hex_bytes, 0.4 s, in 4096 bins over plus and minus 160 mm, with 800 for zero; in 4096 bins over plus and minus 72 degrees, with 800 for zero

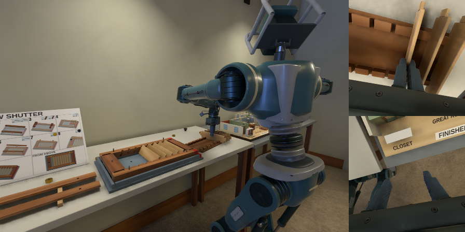R 621 226 1129, 0 100 0, 84 0 54, 63. L 264 336 1078, 0 100 0, 71 -1 70, 5. Base. Camera 388, 0 19 98, 100 0 0

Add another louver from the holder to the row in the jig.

8008008008008008006CF81673F5AF7E1804763FFF800800800
